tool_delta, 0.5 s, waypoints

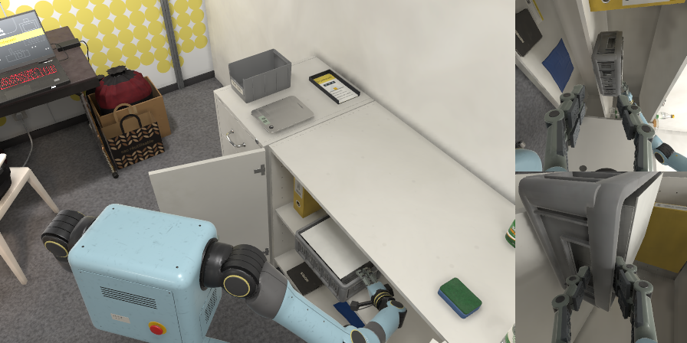R 322 1410 859, -20 44 87, -28 -88 38, 30. L -224 1410 1029, 98 19 7, 19 -98 -8, 44. Camera 1987, -3 71 71, 100 4 0

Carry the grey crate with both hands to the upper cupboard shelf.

R457469456505483508471 L500500501500500500500
